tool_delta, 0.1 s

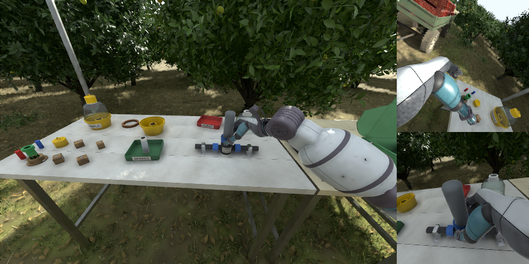R 137 342 530, -64 75 16, 23 -1 97, 49, tips 23 23 153, 34 92 154, 9 93 154. L -600 124 264, -13 45 88, 97 -14 22, 119, tips 21 13 152, 30 -130 154, 6 -130 154. Base. Head -1 30. Camera 422, 0 51 86, 100 0 0

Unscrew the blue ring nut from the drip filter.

R500501500525501472485t501528493i498484497m500485497 L499499501500500500500 B500500500 E501500
